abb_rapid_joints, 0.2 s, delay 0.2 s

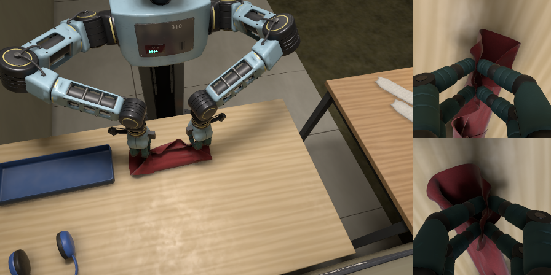R joints 111 45 -117 118 -82 73 86, 410 -153 67, 0 0 -100, -95 30 0, 0, tips 18 -2 130, 19 13 130, -19 7 131, -19 -7 131. L joints 116 19 -121 103 -69 65 84, 429 45 73, 0 0 -100, 98 20 0, 0, tips 18 1 130, 19 -14 130, -19 -16 129, -19 0 129. Torso joints 674. Base. Camera 904 -123 964, -47 19 -86, 26 96 7
T_ROB_R: MoveAbsJ [110.7,45.0,-117.0,117.6,-82.2,72.9,85.7], vmax, fine, tool0;
T_ROB_R: g_MoveTo 0.0;
T_ROB_R: Set_thumb [17.7,-2.2,129.8];
T_ROB_R: Set_index [18.6,12.6,130.0];
T_ROB_R: Set_middle [-18.6,7.4,131.4];
T_ROB_R: Set_ring [-18.6,-6.6,131.5];
T_ROB_L: MoveAbsJ [115.8,19.3,-121.1,103.0,-69.0,64.7,84.0], vmax, fine, tool0;
T_ROB_L: g_MoveTo 0.0;
T_ROB_L: Set_thumb [17.6,0.6,129.9];
T_ROB_L: Set_index [18.6,-14.5,129.6];
T_ROB_L: Set_middle [-18.6,-15.7,129.3];
T_ROB_L: Set_ring [-18.6,-0.3,128.9];
Set_torso [673.7];
Set_base [0.0,0.0,0.0];

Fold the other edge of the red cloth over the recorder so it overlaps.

T_ROB_R: MoveAbsJ [109.1,42.4,-117.5,111.0,-81.9,72.1,100.5], vmax, fine, tool0;
T_ROB_R: Set_thumb [18.5,20.4,115.0];
T_ROB_R: Set_index [18.6,-21.3,107.7];
T_ROB_R: Set_middle [-18.6,-29.3,103.6];
T_ROB_R: Set_ring [-18.6,30.6,102.9];
T_ROB_L: MoveAbsJ [113.8,16.3,-123.2,94.7,-67.2,64.2,97.0], vmax, fine, tool0;
T_ROB_L: Set_thumb [18.6,-22.3,114.3];
T_ROB_L: Set_index [18.6,19.1,108.9];
T_ROB_L: Set_middle [-18.6,16.1,110.3];
T_ROB_L: Set_ring [-18.6,-30.0,105.0];
Set_torso [674.7];
